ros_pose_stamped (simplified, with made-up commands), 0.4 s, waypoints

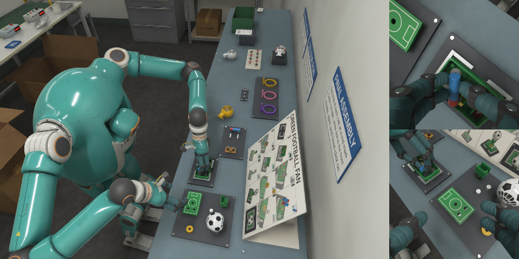R 408 -215 152, 41 50 -77, 77 -64 -1, 68, tips 0 -43 146, 12 42 146, -12 42 146. L 453 -20 52, 8 -27 -96, -54 79 -27, 9, tips 0 14 145, 12 -13 147, -12 -12 146. Base. Camera 618 -634 936, -20 67 -72, 97 23 -6
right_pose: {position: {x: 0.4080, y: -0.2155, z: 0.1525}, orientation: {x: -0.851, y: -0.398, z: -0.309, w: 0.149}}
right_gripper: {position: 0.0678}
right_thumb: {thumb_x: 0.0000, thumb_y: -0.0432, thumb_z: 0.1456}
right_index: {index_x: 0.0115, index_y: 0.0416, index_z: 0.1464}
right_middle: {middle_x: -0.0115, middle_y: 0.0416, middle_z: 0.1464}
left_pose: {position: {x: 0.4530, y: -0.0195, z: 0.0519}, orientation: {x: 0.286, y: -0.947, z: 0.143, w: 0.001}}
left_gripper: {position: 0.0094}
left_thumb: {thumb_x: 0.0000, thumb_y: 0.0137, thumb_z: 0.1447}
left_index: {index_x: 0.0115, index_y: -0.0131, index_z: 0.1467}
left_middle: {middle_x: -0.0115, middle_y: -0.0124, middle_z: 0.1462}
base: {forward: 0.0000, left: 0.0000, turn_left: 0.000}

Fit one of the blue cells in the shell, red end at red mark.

right_gripper: {position: 0.0683}
right_thumb: {thumb_x: 0.0000, thumb_y: -0.0435, thumb_z: 0.1456}
right_index: {index_x: 0.0115, index_y: 0.0416, index_z: 0.1465}
right_middle: {middle_x: -0.0115, middle_y: 0.0416, middle_z: 0.1465}
left_pose: {position: {x: 0.4565, y: -0.0124, z: 0.0896}, orientation: {x: 0.346, y: -0.930, z: 0.127, w: -0.010}}
left_gripper: {position: 0.0000}
left_thumb: {thumb_x: 0.0000, thumb_y: 0.0085, thumb_z: 0.1426}
left_index: {index_x: 0.0115, index_y: -0.0079, index_z: 0.1451}
left_middle: {middle_x: -0.0115, middle_y: -0.0084, middle_z: 0.1449}
base: {forward: -0.0001, left: 0.0000, turn_left: 0.000}
